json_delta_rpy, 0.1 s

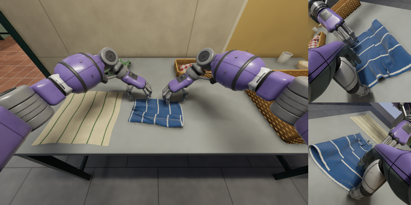R 567 -102 35, -1 2 -100, -20 98 2, 63, tips 15 8 124, 21 86 126, 4 85 125, -13 86 121. L 585 74 37, 0 -3 -100, 5 100 -3, 62, tips 15 -9 124, 21 -85 125, 4 -85 125, -13 -86 122. Base. Head 0 49. Camera 179 0 460, 66 0 -75, 0 -100 0

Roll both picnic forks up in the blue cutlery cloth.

{"right": {"position": {"x": -0.1, "y": 0.5, "z": -4.2}, "rotation": {"roll": 0.2, "pitch": 0.0, "yaw": -0.2}}, "left": {"position": {"x": -0.2, "y": -0.1, "z": -3.5}, "rotation": {"roll": -0.1, "pitch": 0.0, "yaw": -1.9}, "grip": 0.65}}
